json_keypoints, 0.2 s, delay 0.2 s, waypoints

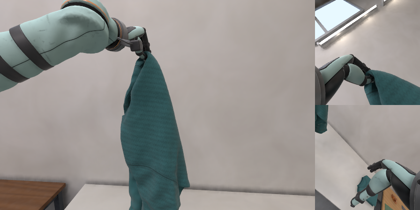R 305 -471 1386, 0 0 -100, 100 0 0, 81, tips 13 -10 103, 18 89 104, 3 90 105. L 550 77 1620, 77 -26 -58, -54 21 -81, 1, tips 12 -28 105, 18 -42 105, 3 -42 107. Base. Head 5 8. Camera 100 7 1552, 98 9 -17, 9 -100 0
{"right": {"points": [305.0, -470.3, 1505.8, 254.7, -470.7, 1385.8, 355.3, -470.6, 1385.8], "thumb": [12.6, -10.3, 103.3], "index": [17.8, 89.0, 104.3], "middle": [3.4, 89.6, 105.3]}, "left": {"points": [456.7, 107.6, 1689.8, 544.0, 79.2, 1611.7, 555.3, 74.8, 1628.8], "thumb": [12.1, -28.3, 105.4], "index": [18.0, -41.6, 105.3], "middle": [3.2, -42.1, 106.9]}, "base": [0.0, 0.0, 0.000], "head": [0.088, 0.139]}

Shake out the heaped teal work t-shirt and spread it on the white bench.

{"right": {"points": [304.9, -471.0, 1505.6, 254.5, -470.9, 1385.7, 355.1, -470.9, 1385.6]}, "left": {"points": [460.9, 69.0, 1693.9, 548.1, 64.9, 1611.0, 559.9, 59.1, 1626.0], "thumb": [16.1, -62.0, 89.4], "index": [14.8, -19.7, 93.4], "middle": [4.5, -28.9, 99.2]}, "base": [0.0, -0.7, 0.000], "head": [0.088, 0.145]}
